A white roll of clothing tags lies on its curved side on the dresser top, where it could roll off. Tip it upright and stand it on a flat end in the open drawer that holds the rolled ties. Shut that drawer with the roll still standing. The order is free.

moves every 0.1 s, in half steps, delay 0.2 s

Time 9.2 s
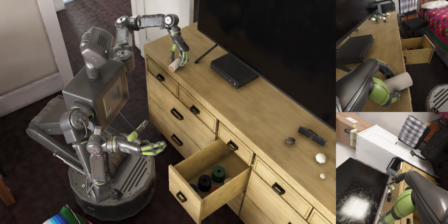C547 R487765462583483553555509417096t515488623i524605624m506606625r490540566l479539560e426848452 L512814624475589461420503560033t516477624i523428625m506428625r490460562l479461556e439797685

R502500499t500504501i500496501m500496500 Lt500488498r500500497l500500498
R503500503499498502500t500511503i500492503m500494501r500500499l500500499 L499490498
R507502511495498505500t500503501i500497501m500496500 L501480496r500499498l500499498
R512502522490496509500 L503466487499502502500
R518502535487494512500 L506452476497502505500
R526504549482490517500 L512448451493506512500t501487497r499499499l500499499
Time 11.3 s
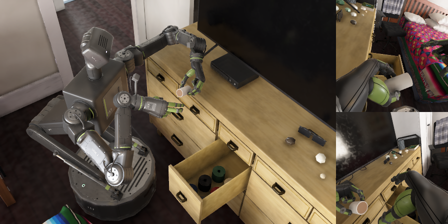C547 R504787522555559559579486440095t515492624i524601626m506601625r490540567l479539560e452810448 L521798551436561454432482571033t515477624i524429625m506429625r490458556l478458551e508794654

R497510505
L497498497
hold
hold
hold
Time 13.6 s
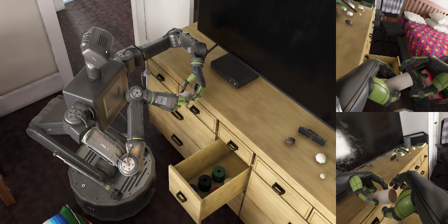C547 R514793537557558559579484440046t516519624i523581625m506579624r490540565l478539559e462811459 L521798545436561454432482571033t516477624i524429625m506429626r490457556l478458551e510794651

hold
Rt500506500i500494500m500494500
Rt500513500i500488500m500488500
Ri500488500m500488500
Rt500501500i500499500m500499500
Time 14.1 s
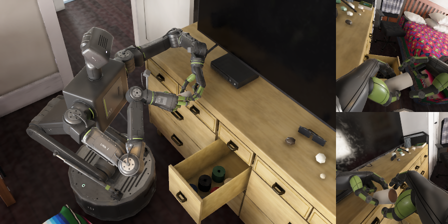C547 R514793537556558559579484440046t515516625i524578625m506578625r490540566l479539560e462811459 L521798545436561454432482571033t516477624i524429625m506429626r490457556l478458551e510794651

Rt500504499i500498500m500499500r500500499l500500499
Rt500509498i499496499m500497499r500500497l500500497
Rt501515497i499492499m500492498
Rr500500497
Rt501512498i499492499m500493499r500500497l501501498
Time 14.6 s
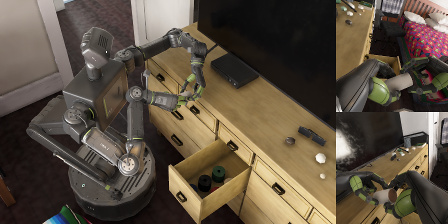C547 R514793537556558559579484440032t515525624i523572625m506572625r490540563l479539557e462811459 L521798545436561454432482571033t516476625i524429625m506429626r490457556l478458551e510794651

Rl501501498
Rt501512497r500500497l501501498
Rm500494498r500500497l500500498
hold
Rr500501498l500500498 Lt500491498i499505499m500504499
Lt500497500i500502500m500502500
R495496497 L496496499t500501500i500499500m500499500
Rr499501499l500501499 L495496497t500503500i500497500m500497500
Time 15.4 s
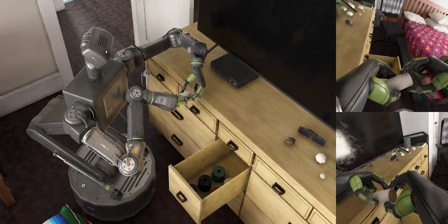C547 R514793537557558559579484440031t515525624i523571626m506571625r491540558l479540553e462811459 L521798545436561454432482571033t516477624i524429625m507429626r490457556l478458551e510794651

R497496495 Lt500505500i500495500m500495500
R494496491 L500498500t500517499i500484499m500484499r500502503l500502504
R490496484r500501499l500501499 L503496503t500527500i500474500m500474500r500503504l500501503
R493502465499502502500 L506496509t499522500i500479500m500479500r500502506l501502506
R499510449496502507500e471512470 L510496514l500501503
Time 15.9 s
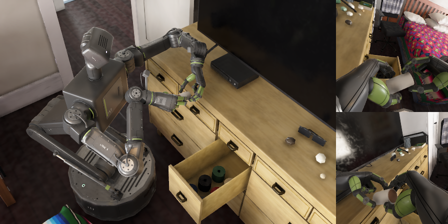C547 R513793536556558559579484440032t515524624i523571626m506571625r490541557l478541552e462811459 L521797545436561454432482571056t516488625i524417625m507417626r490458558l478459552e510794651

R511522441491502519500 L518496520m500497499l500500503
R524536436487504528500 L526496526r500500502l500500502
R532542435485506529500 L534494532r500500502
R537548436483506529500 L536492536r500500502
R539554436481508530500 L532494533r500500502l501500501
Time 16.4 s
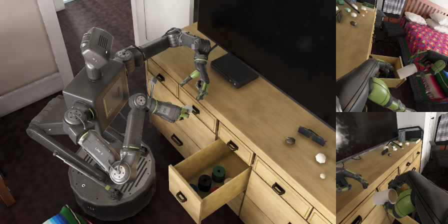C547 R517801519546573551579493439032t515524624i523571626m506571625r490542556l478542551e454811450 L528797552436561454432481571090t515506625i524401626m507401625r490460564l478460558e508795653

R541558435481510528500 L523496525
R541562437481510528500 L517496516500500500500l500500501
R538562440481510528500 L509496510
R536562443480512526500
R536562447480512524500e517502518
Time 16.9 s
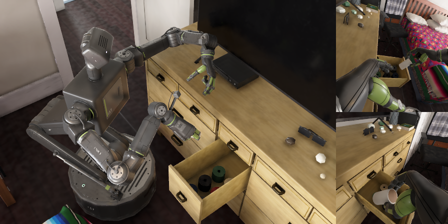C547 R527817503528589536575503434032t515524624i523571626m506571625r490542556l478542551e453810448 L534796558436561454432482571090t515506625i524401626m507400625r490460566l479460559e508795654

R533562452477510523500
R528560457475510523500
R526558464475512523500
R523558471475510521500e531480531
R521556478475508521500e530480533
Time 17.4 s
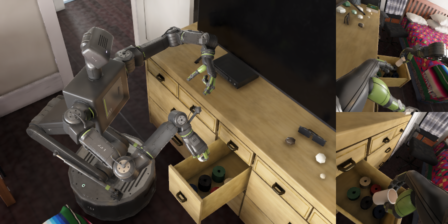C547 R536837488505599512565506424032t515524624i523571626m506571625r490542556l478542551e459808455 L535796559436561454432482571090t515506625i524401626m507400625r490460566l478460559e508795655

R518552483475510521500e535484545
R514552490476508519500e536484548
R512552493477506516500e529498548
R509552495482504511500
R506550498489502507500
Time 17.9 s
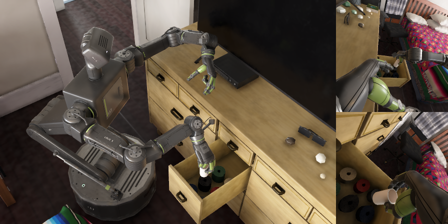C547 R541851483487599491559501419032t515524624i523571626m506571625r490542556l478542551e466804464 L535796559436561454432482571090t515506625i524401626m507400625r490460566l478460559e508795655

R502538499
R498522501t500513497i500493498r500501499
R498510501
hold
R498498501
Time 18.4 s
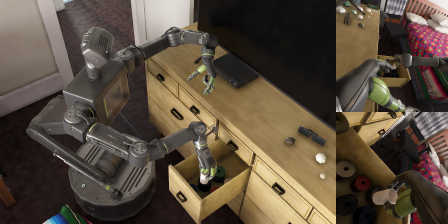C547 R542861482482597485558498418032t515524624i524571625m506571625r490542556l478542551e470808471 L534796559436561454432482571090t515506625i524401626m507400625r490460566l478460559e508795655

L500498500
hold
R498498499
R499506496
R501516496
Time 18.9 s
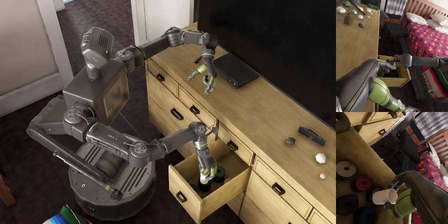C547 R542862483482597485558498418032t515524624i524571625m506571625r490543556l478542551e470809471 L535796559436561454432482571090t515506625i524401626m507400625r490460566l478460559e508795654

R501532496
R501548496500502500500
R499556496
R500556500
R498556501
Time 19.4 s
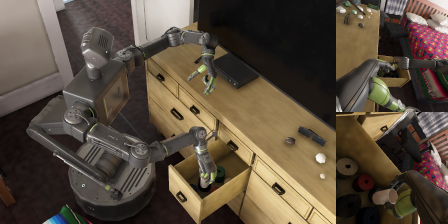C547 R542872481481597485557498418032t515524624i524571625m506571625r490543556l478542551e470814473 L535796559436561454432482571090t515506625i524401626m507400625r490460566l478460559e508795654

R498554501
R498556499
R498554501t502513497i499494499
R498544501
R498534499
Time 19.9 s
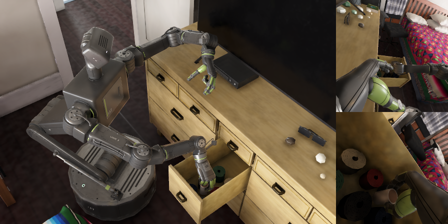C547 R542889482481597485557498418032t515524624i524571625m506571625r490543556l478542551e469821478 L535796559436561454432482571090t515506625i524401626m507400625r490460566l478460559e508795654

R500522500
R500514500
R498508499
R498506501
R498504501
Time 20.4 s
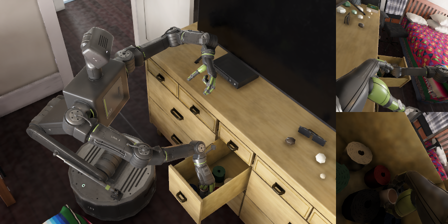C547 R542895481481597485557498418032t515524624i524571625m506571625r490543556l478542551e469824481 L535796559436561454432482571090t515506625i524401626m507400625r490460566l478460559e508795654

R500504500
hold
hold
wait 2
R498498499
R498500499
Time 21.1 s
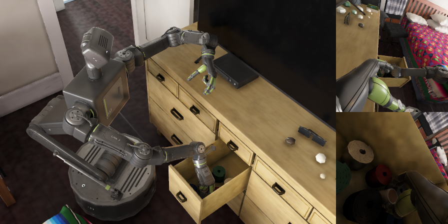C547 R543897482481597485557498418032t515524624i524571625m506571625r490543556l478542551e469825482 L535796559436561454432482571090t515506625i524401626m507400625r490460566l478460559e508795654

R498502499
R498504501
R498506501
R498498501
hold
R498498499
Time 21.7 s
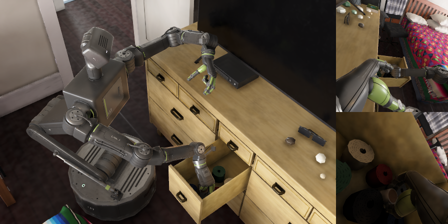C547 R543898481482597485557498418032t515524624i524571625m506571625r490543556l478542551e469825482 L535796559436561454432482571090t515506625i524401626m507400625r490460566l478460559e508795654

hold
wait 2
Rt501511498
R498496501t501505499i500497499m500497499
R498494501t500499500i500501500m500501500
Rt500498500i500503500m500503500
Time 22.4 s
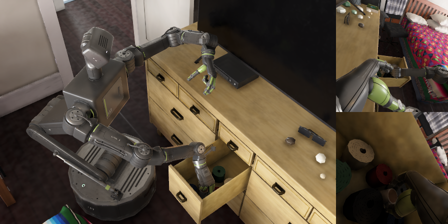C547 R542897482481597485557498418032t515524624i524571625m506571625r490543556l478542551e469825482 L535796559436561454432482571090t515506625i524401626m507400625r490460566l478460559e508795654

R499494498t500496500i500505500m500505500
R499494498t500493500i500507500m500507500r500499502l500499501
R498488501i500504500m500504500r500498506l501498505
R498482501r500499504l500498504
R498468499r500498504l501498504
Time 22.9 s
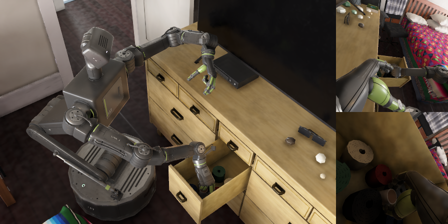C547 R542896482481597485557498418046t515517624i524578625m506578625r490541558l478541552e469825481 L535796559436561454432482571090t515506625i524401626m507400625r490460566l478460559e508795654

R497454497r500499505l501498503
R495436497
R491420496i499500500r500501503l500500502
R483410492r500500502
R478406489r500500501l500500501
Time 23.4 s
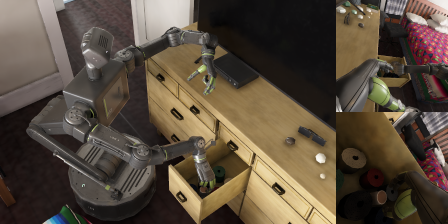C547 R542882481482597485557498418048t515515624i524578625m506578625r490540565l479538558e469817474 L535796559436561454432482571090t515506625i524401626m507400625r490460566l478460559e508795654

R474416488508500498500l500500501
R472430487515500494500e470476444
R469444485522502490500l500501501
R467452486527502486500
R465452485531502483500
